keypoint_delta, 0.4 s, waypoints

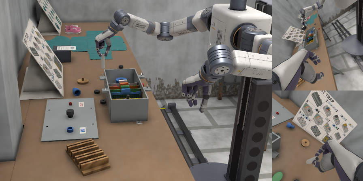R -166 613 1874, -1 100 1, -99 -1 -16, 6, tips 15 31 124, 16 59 126, 7 45 64, -10 41 56, -22 41 51. L 221 532 1100, -1 100 0, 43 0 -90, 35, tips 15 -22 125, 24 -71 125, 6 -72 126, -10 -40 66, -21 -39 59. Base. Camera 752, 1 40 92, 100 -3 0

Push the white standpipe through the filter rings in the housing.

R540456425495500498506500500t501515496i502485495m500500500r500502499l500500500 L500500500502500496498500504t500500500i500499500m500500500r500500500l500500500 B500500500
